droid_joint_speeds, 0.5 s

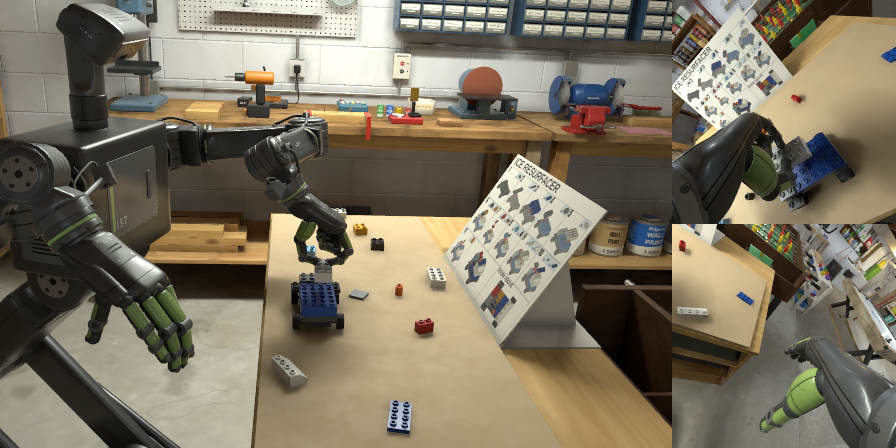R joints 95 100 -68 123 -91 79 -156, 356 -421 188, 0 0 -100, 100 0 0, 96, tips 15 -12 123, 21 106 124, 4 106 125, -13 107 122, -28 104 102. L joints 96 21 -87 112 61 -103 102, 459 35 113, 0 1 -100, -96 -27 0, 8, tips 18 -31 107, 18 -62 108, 6 -45 63, -10 -43 56, -22 -42 51. Torso joints 323. Base. Camera 710 -975 563, -21 92 -33, 97 24 5

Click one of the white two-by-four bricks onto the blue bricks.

[0.01, -0.01, 0.02, -0.01, 0.01, 0.02, 0.00, 0.00, 0.000, 0.000, 0.000, 0.000, 0.000, 0.000, 0.000, 0.000, 0.000, 0.000, 0.000, 0.000, 0.000, 0.000, 0.000, 0.11, -0.22, -0.17, -0.07, 0.08, 0.05, 0.24, 1.00, -0.002, 0.010, 0.006, -0.003, -0.008, 0.005, 0.000, 0.000, 0.000, 0.000, 0.000, 0.000, 0.000, 0.000, 0.000, -0.006, 0.000, 0.000, 0.000]
